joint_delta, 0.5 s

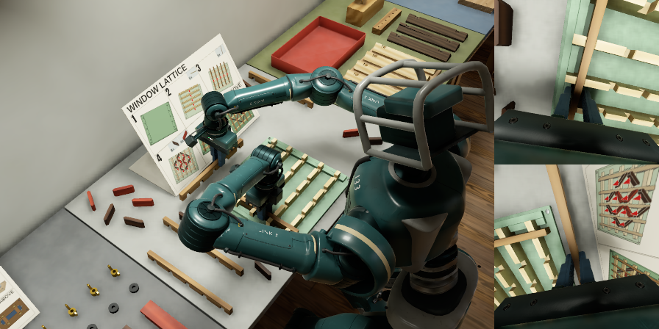R joints 102 -6 -104 49 -72 87 -37, 549 46 62, 0 0 -100, 100 -1 0, 11. L joints 116 34 -113 125 -77 72 83, 343 104 36, 0 0 -100, -2 -100 0, 21. Torso joints 249. Base. Camera -140 805 1161, 41 -53 -74, -80 -60 -1

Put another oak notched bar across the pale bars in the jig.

R567603482722538469814489 L548598504499541557403505 B500500500
